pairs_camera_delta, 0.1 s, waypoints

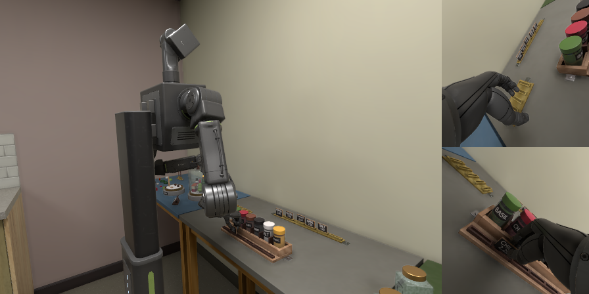R 61 358 1067, 22 95 22, 81 -30 50, 2, tips 13 31 104, 19 46 106, 5 46 105, -8 34 52, -16 29 52. L 0 241 1311, 4 99 11, -100 4 -6, 45, tips 13 -10 105, 20 -68 105, 6 -68 106, -9 -34 55, -18 -33 50. Base. Camera 1341, -3 -99 -11

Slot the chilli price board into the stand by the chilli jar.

R: position x=+0 y=+1 z=+0 rotation rx=-0.7 ry=-0.5 rz=-0.1 grip=+4 thumb thumb_x=+0 thumb_y=-2 thumb_z=+0 index index_x=+0 index_y=+3 index_z=+0 middle middle_x=+0 middle_y=+3 middle_z=+0 ring ring_x=+0 ring_y=+0 ring_z=+0 little little_x=+1 little_y=+1 little_z=-1 | L: position x=+1 y=+0 z=+0 grip=+1 thumb thumb_x=+0 thumb_y=+0 thumb_z=+0 index index_x=+0 index_y=+1 index_z=+0 ring ring_x=+0 ring_y=+0 ring_z=+0 little little_x=+0 little_y=+0 little_z=+0 | base forward=+0 left=+0 turn_left=+0.0
